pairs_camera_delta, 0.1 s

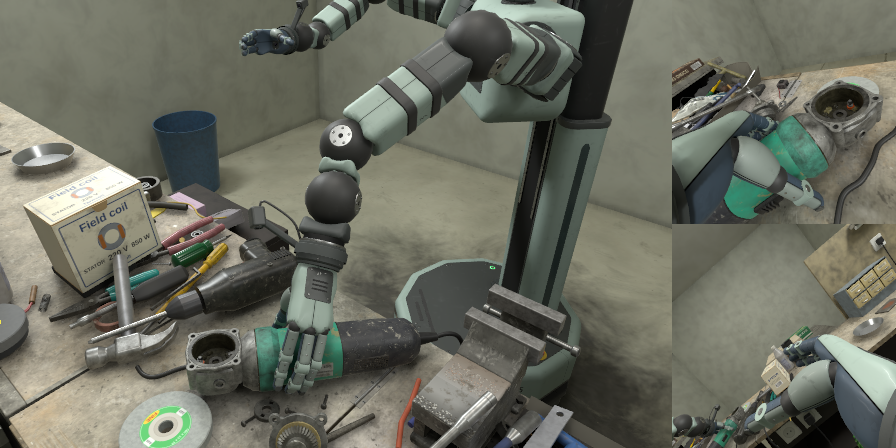R -147 -393 1112, 21 46 -86, -98 6 -21, 81, tips 13 -10 103, 18 89 104, 3 90 105, -11 90 102. L -68 159 632, -40 82 41, -17 -51 85, 81, tips 13 11 103, 18 -88 105, 3 -90 106, -10 -90 102. Camera 505, -1 -85 -53

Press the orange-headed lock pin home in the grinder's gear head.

R: position x=+0 y=+0 z=+0 rotation rx=-0.1 ry=+0.0 rz=+0.1 | L: position x=+0 y=-1 z=-1 grip=-1 thumb thumb_x=+0 thumb_y=-1 thumb_z=+1 index index_x=+0 index_y=-2 index_z=+0 middle middle_x=+0 middle_y=+0 middle_z=+0 ring ring_x=+0 ring_y=+0 ring_z=+0
